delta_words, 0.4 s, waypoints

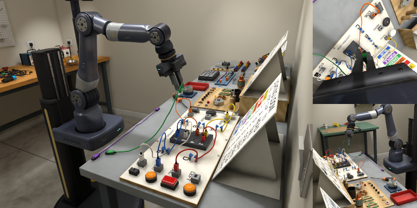R 78 288 902, 32 95 5, 78 -29 55, 14. Base. Camera 511, -2 37 93, 100 6 0

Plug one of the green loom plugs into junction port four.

R right 23 down 24 near 70 tipnear 14 ccw 10 tipright 4 close 13 B500500500
